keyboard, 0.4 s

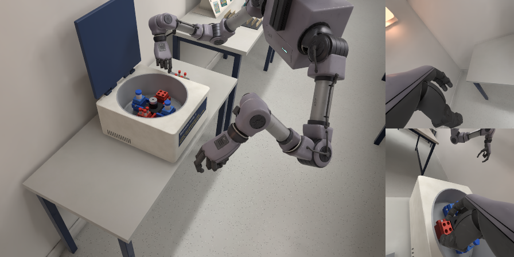R -99 928 1338, -1 100 1, 30 1 -95, 18, tips 15 23 124, 22 69 125, 5 43 74, -11 40 66, -27 38 59. L 91 782 617, 0 100 0, 95 0 32, 62, tips 15 -8 125, 24 -85 125, 5 -85 126, -11 -40 66, -27 -38 59. Base. Camera 1183, 3 71 70, 100 -4 0

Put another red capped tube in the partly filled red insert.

R> d34 f50 w90 e3 middle 0 0 1
